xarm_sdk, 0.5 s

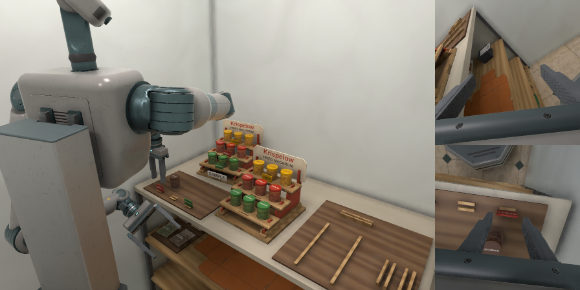R 482 116 963, -1 0 -100, 34 94 0, 58. L 209 -78 869, -15 -89 -44, -78 38 -50, 128. Base. Camera -537 -611 1629, 85 35 -38, 37 -93 -2
right.set_servo_cartesian([482.0, 115.7, 963.2, -180.0, -0.3, 159.9])
right.set_gripper_position(385)
left.set_servo_cartesian([209.2, -78.0, 869.0, -131.2, -48.2, -156.6])
left.set_gripper_position(850)
base.move(0.0, 0.0, 0.0)

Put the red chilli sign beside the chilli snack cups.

right.set_servo_cartesian([482.3, 114.3, 945.8, -179.9, -0.3, 160.4])
left.set_servo_cartesian([209.2, -78.1, 869.0, -131.2, -48.2, -156.5])
base.move(0.1, 0.1, 0.0)
